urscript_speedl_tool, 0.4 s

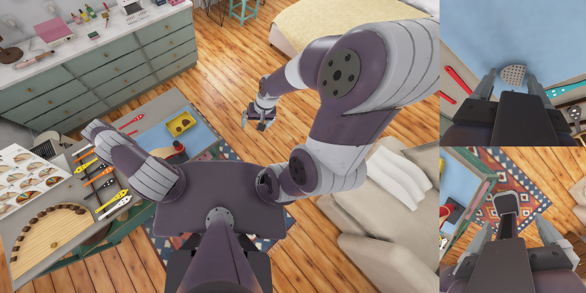R 154 558 318, 0 100 0, 100 0 -2, 94. L -587 925 341, 0 100 0, -2 0 -100, 69. Base. Camera 1779, 0 93 36, 100 0 0

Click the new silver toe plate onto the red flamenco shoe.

speedl(in_tool([0.000, 0.000, 0.000, 0.00, 0.00, 0.00]), a=5) # right
rq_move(0) # right
speedl(in_tool([0.004, -0.001, 0.015, 0.00, 0.00, 0.00]), a=5) # left
rq_move(67) # left
set_base([0.000, 0.000, 0.000])
